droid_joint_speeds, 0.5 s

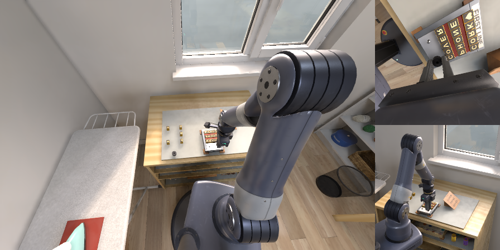R joints -16 33 114 0 34 -86, 380 90 66, 0 0 -100, 98 20 0, 23. Torso joints 509. Base. Head 15 55. Camera 11 172 724, 55 15 -82, 26 -97 0

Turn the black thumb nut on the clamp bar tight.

[0.00, 0.00, 0.00, 0.01, 0.00, 2.05, 0.86, 0.000, 0.000, 0.000, 0.000, 0.00, 0.00]
